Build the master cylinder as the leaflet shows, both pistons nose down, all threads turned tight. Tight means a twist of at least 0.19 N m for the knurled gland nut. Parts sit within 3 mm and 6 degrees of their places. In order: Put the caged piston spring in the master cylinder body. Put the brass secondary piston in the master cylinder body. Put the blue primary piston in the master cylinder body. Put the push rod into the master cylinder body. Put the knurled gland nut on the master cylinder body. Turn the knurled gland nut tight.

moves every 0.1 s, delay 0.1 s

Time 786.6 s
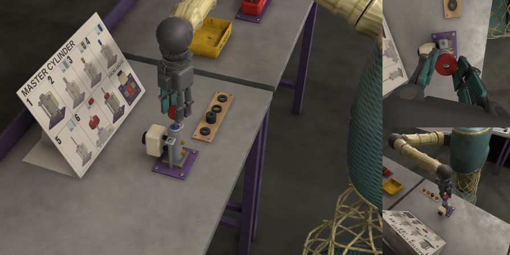C542 R489759549501600500573500432040e543696657

hold
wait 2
R500506499501500502500
R499513498503500503500
R499518497504500504500
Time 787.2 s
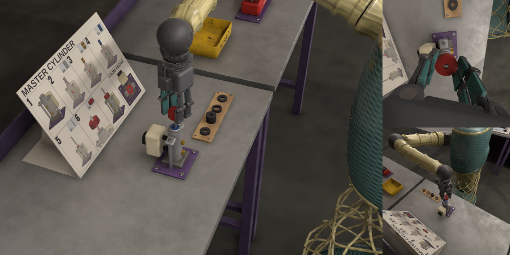C542 R489761549499600501573502432040e543696656

R499519497504500504500
R499516498502500503500
R499511499
R499506500
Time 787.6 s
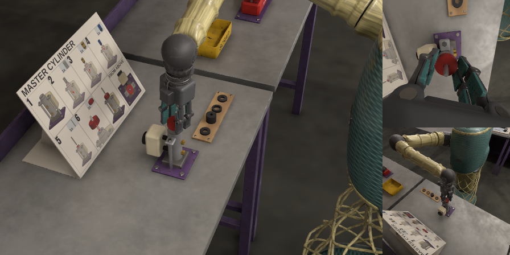C542 R489769548494600505573508432040e541697654

R499502501
R498502502
R498503502499500499500
R499502501498500497500
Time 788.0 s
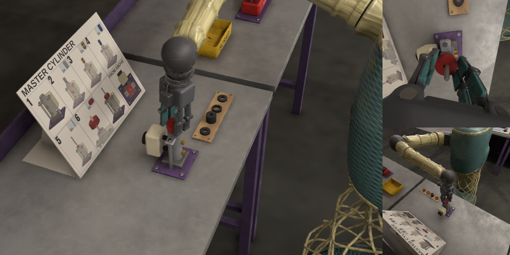C542 R488770549495600505573507432040e541698655

R499501500497500497500
R499501500497500497500
R499501499498500498500
R500501499498500498500
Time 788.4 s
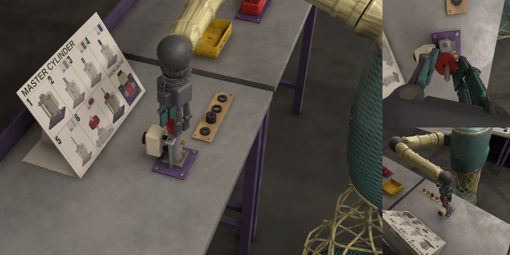C542 R488770549499600501573502432041e541700656

hold
hold
R500501499499521499500
R500502500499543499500
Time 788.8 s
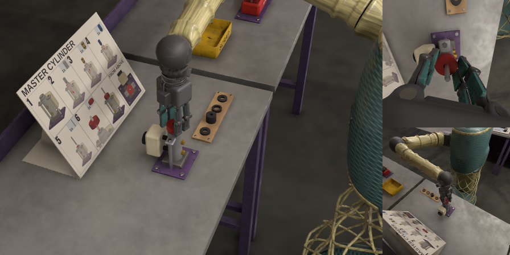C542 R488770549499600501570501429040e541700655

R500502500498550500500e502494500
R500502500498551500500
R500503500498552500500
R501503499499552500500
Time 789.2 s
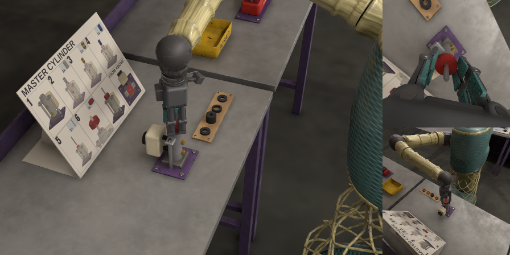C542 R488770549500600501502501400040e542695654

R501503499499552500500
R501503500499552500500
R501502500499553500500
R501502500499553500500
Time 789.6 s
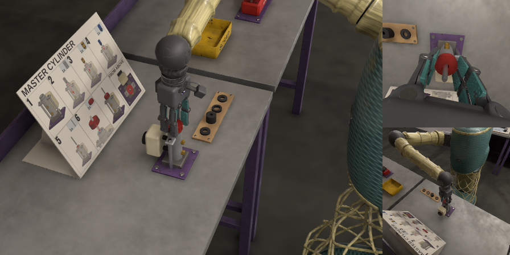C542 R488771549500600501430501429040e544688652

R501502500499552501500
R501502500499552501500
R501502500499552501500
R501502500499552501500
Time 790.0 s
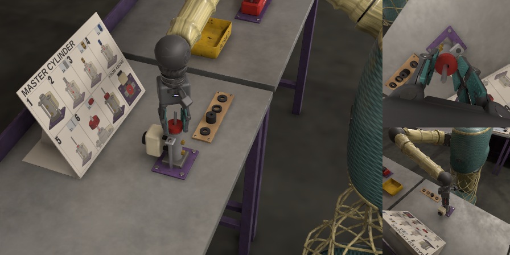C542 R488771549501600500400501491040e545683650

R501502499500552501500e504485493
R501502499500552500500
R501502499500552500500
R501502499500553500500
